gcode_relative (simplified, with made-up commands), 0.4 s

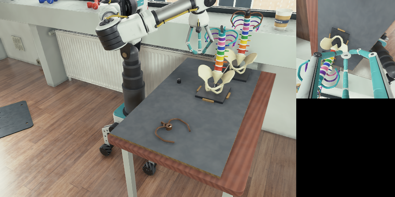R 508 -164 1027, 0 33 -95, -98 16 6, 27, tips 0 -18 200, 18 10 199, -17 10 200. Base. Camera 825 -1169 1451, -43 71 -55, 87 50 -4

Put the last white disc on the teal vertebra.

G91 G1 X36.0 Y29.8 Z77.8 A7.2 B5.4 C-9.5 S11.5
M100 (index) -1.1 1.5 0.0
